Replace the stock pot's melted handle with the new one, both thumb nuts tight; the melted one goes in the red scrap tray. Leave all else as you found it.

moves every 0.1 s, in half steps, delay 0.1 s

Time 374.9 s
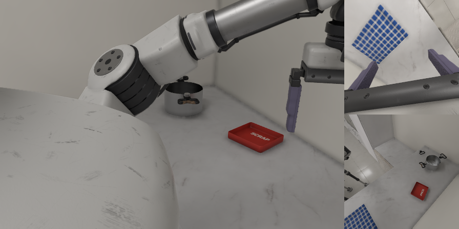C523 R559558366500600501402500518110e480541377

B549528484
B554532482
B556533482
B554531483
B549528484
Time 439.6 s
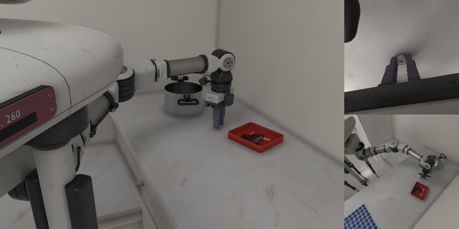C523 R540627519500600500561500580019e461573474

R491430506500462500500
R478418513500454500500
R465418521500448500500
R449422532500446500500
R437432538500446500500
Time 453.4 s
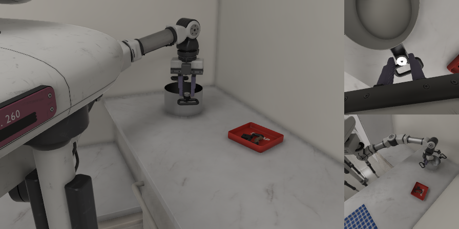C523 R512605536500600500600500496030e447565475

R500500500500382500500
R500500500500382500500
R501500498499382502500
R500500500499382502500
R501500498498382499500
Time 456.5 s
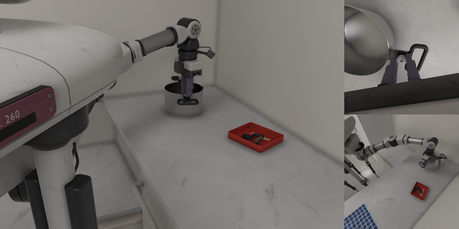C523 R512605535499600500540501408019e448566476

R500502500500620497500
R500502500498618499500
R500502500498618499500
R500502500500618500500
R500502500500618500500
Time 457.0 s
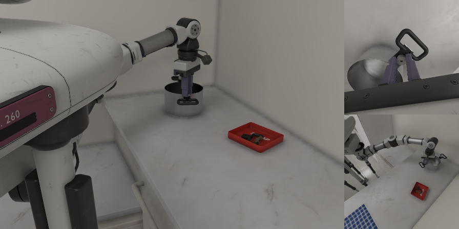C523 R512605535500600500441500420019e447568476

R502502501500618500500
R502502501500618500500
R502502501501618498500
R500502500500618497500
R500502500500614500500
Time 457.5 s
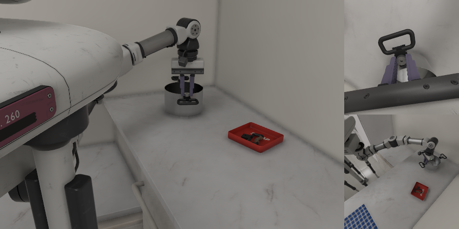C523 R512605535500600500401500510019e447569476

R502502501501604498511
R502502501500566497500
R502502501498528499500
hold
hold
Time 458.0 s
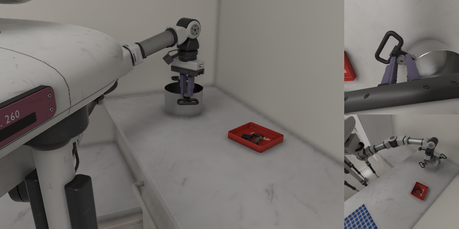C523 R512605535500600500424500565023e448569476

hold
hold
R500500500500500500500
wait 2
R500500500500458500500
R500500500500416500500
R500500500500392500500
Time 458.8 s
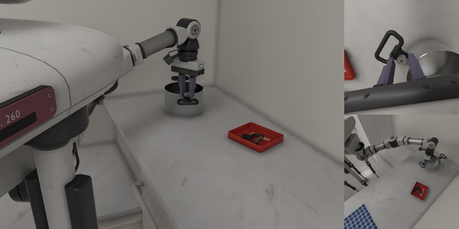C523 R513605535500600500418500558030e448569477

R500500500500386500500
R500500500500382500500
R500498500499382502500
R500498500499382502500
R500500500500382500500
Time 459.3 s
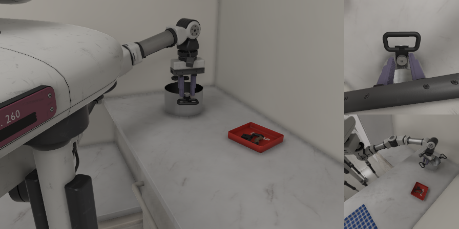C523 R512605535500600500407500463030e447568476

R500500500500382500500
R500500500500382500500
R500500500500380500500
R500500500500380500500
R500500500498382499500
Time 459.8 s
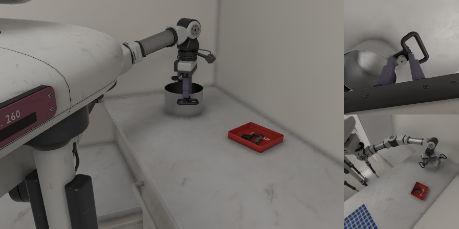C523 R513605535500600500486500401030e447567476

R500500500500382500500
R499500502499382502500
R500500500499382502500
R501500498500382500500
R500500500500382500500
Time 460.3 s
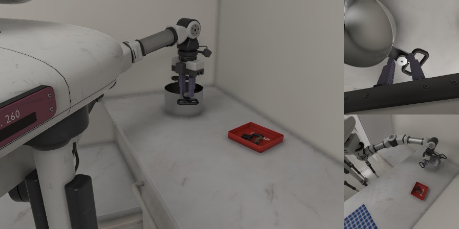C523 R512605536500600500578500438030e448566475

R500500500500382500500
R500500500500382500500
R500500500500380500500
R500500500500380500500
R500500500500382500500
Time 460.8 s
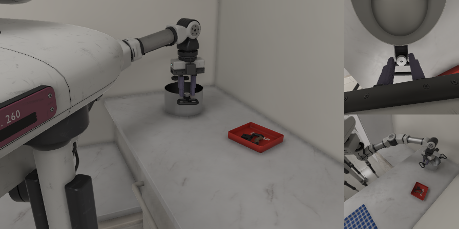C523 R512605536500600500593500536030e447564475

R500500500497382500500
R500500500497382500500
R501500498500382500500
R500500500500386500500
R500498500500398500482
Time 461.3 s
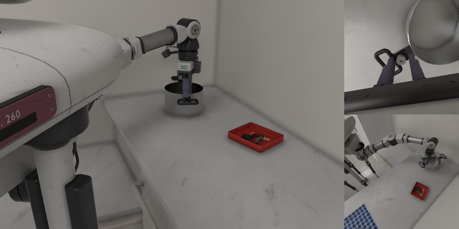C523 R513606535500600500516500599030e447563474

R500500500499434502500
R500500500500472500500
hold
hold
hold
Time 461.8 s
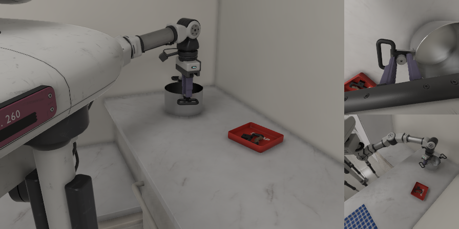C523 R512605535500600500467500594020e447561474

hold
hold
R500500500500542500490
R500500500500584500500
R500500500500608500500
R500500500500614500500
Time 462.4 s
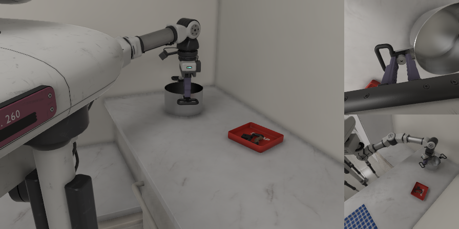C523 R512605535500600500504500600019e447562474

R500500500500618500500
R500500500501618498500
R499500502501618498500
R500500503501618498500
R500500503501618498500
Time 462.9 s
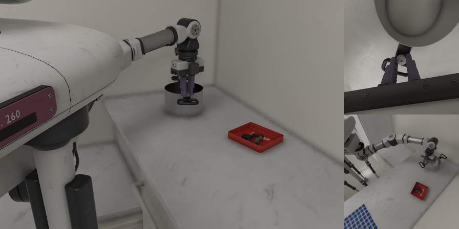C523 R512605535500600500588501548019e447564475

R500500503501618498500
R499500502501618498500
R499500502501618498500
R500500500500620497500
R502500501500620497500
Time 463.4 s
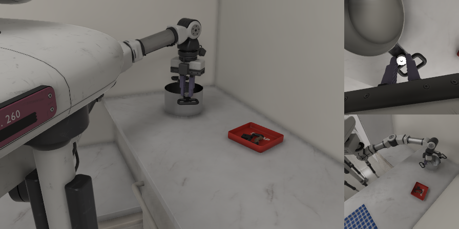C523 R512605535499600500586501449019e448566475

R502500501500618497500
R500500500500618497500
R500500500500618497500
R500500500500618497500
R500500500498618499500
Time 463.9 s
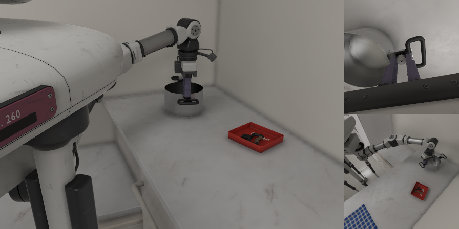C523 R512605536499600501499501400019e447567476

R500500500498620499500
R500500500498620499500
R500500500498618499500
R501500498498618499500
R500500497498618499500
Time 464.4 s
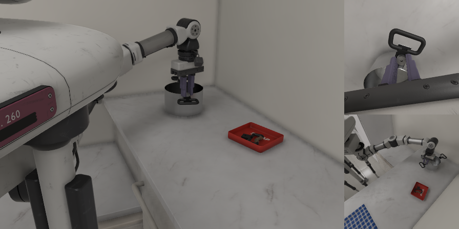C523 R512605536500600500413500451019e447568476

R500500497500618500500
R498500499500618500500
R500500500500614500500
R500500500500602500511
R500500500500566500500
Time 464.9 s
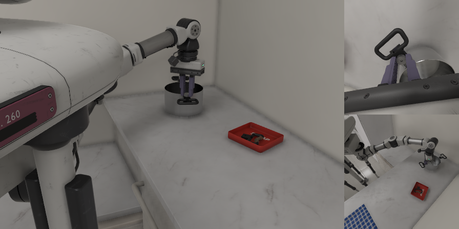C523 R512605535500600500412500548019e447569476

R500500500500528500500
hold
hold
R500502500500500500500
hold
R500500500
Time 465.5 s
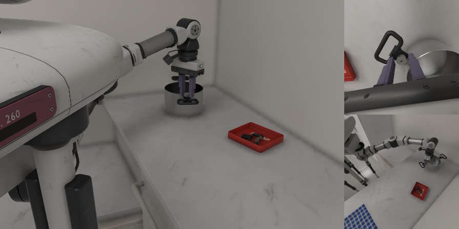C523 R512605535500600500424500565030e447569477

hold
hold
R500500500500460500500
R500500500500416500500
R500500500500390500500
R500500500498386499500
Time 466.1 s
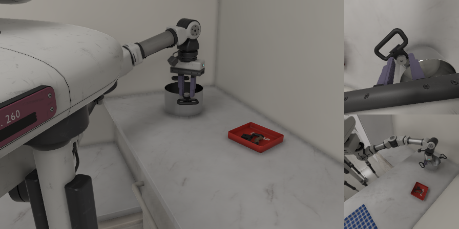C523 R512606535500600500406500533030e447569476

R500500500498384499500
R500500500500382500500
R500500500499380502500
R500500500499380502500
R500500500500382500500
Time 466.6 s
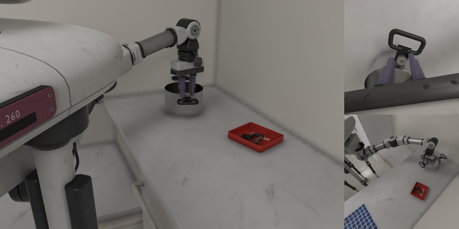C523 R512606535500600500417500444030e447568476

R500500500500382500500
R500500500500382500500
R500500500500382500500
R500500500500382500500
R500500500500382500500
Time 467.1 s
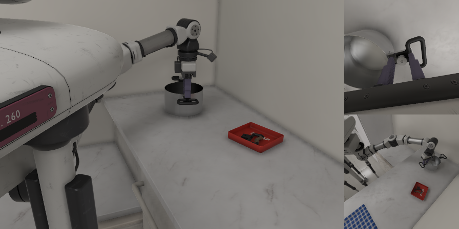C523 R512606535500600500516500401030e447567476

R500500500500382500500
R500498500500382500500
R500498500498380499500
R500500500498380499500
R500502500499382502500
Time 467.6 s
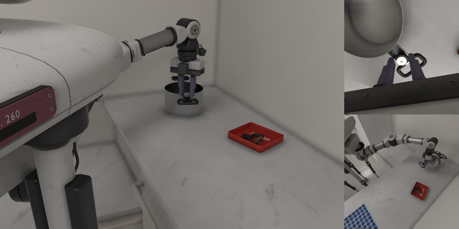C523 R513605535501600500594500465030e447566476

R500500500499382502500
R500500500499382502500
R500500500500382500500
R500498500500382500500
R500498500500380500500
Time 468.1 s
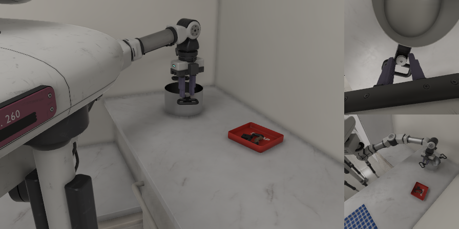C523 R512606535500600500578500563030e447564475

R500500500500380500500
R501502498500382500500
R500500500499388502500
R500498500498398499482
R500500500500434500500
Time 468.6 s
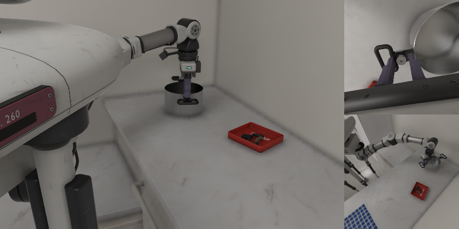C523 R512605535500600500487500599030e447562474

R499500502500472500500
hold
hold
R500502500500500500500
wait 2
R500502500500500500490
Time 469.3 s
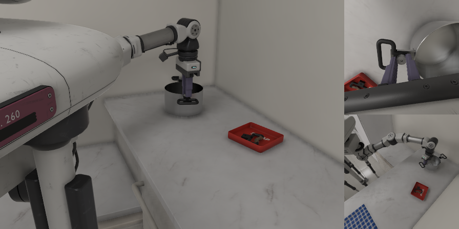C523 R512605535500600500467500594019e447561474

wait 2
R500502500500518500500
R500502500500538500500
R500502500500556500500
R500502500500566500500
R500502500500572500500
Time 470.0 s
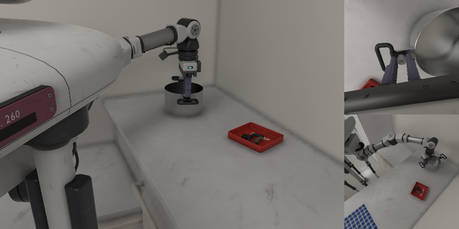C523 R512605535500600500495500600019e447562474

R500502500500572500500
R500502500500572500500
R500502500501574498500
R500502500501574498500
R499502502501572498500
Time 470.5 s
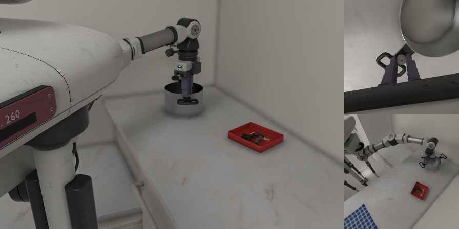C523 R512605535500600500555500583019e447563475

R500502503501572498500
R500502503501572498500
R502502501501572498500
R500502503501572498500
R500502503501574498500
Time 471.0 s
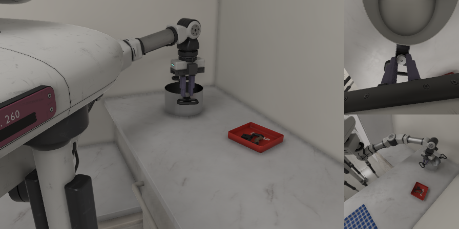C523 R512605535499600500594501535019e448564475

R500502503501574498500
R500502503501572498500
R500502503500572497500
R502502501500572497500
R502502501500572497500
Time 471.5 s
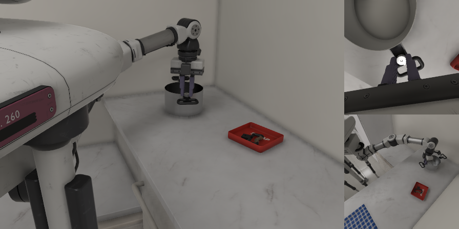C523 R512605535499600500596501472019e448565475

R502502501500574497500
R502502501500574497500
R502502501500572497500
R502502501500572497500
R502502501500572497500
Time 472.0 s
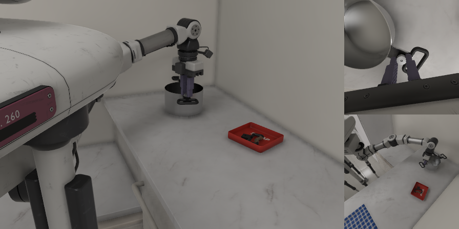C523 R512605535499600500561501421019e447566476

R502502501500572497500
R502502501500572497500
R502502501498572499500
R502502501498572499500
R502502501498572499500
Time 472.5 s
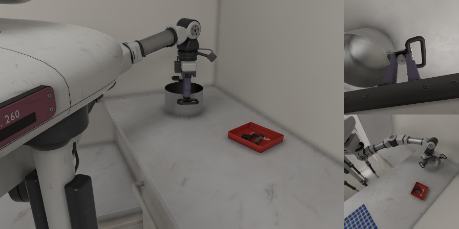C523 R512605535499600501501501400019e447567476

R502502501498572499500
R500502500498572499500
R500502500498570499500
R500502500498570499500
R500502500500572500500
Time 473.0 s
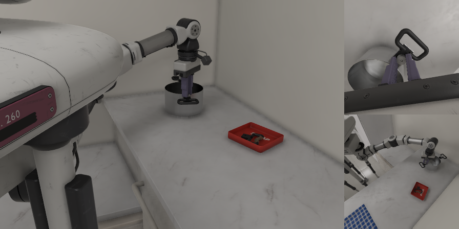C523 R512605535500600500442500418019e447568476

R500502500500572500500
R500502500500572500500
R500502500500572500500
R500502500500572500500
R500502500500572500500
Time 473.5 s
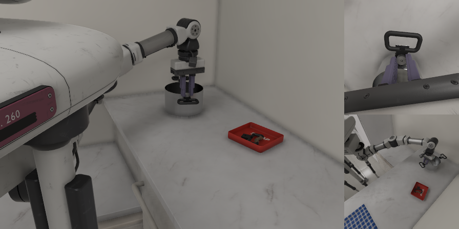C523 R513605536500600500405500469019e447568476

R500502500500572500500
R498502499500572500500
R498502499500572500500
R500502500500570500500
R500500500500492500500
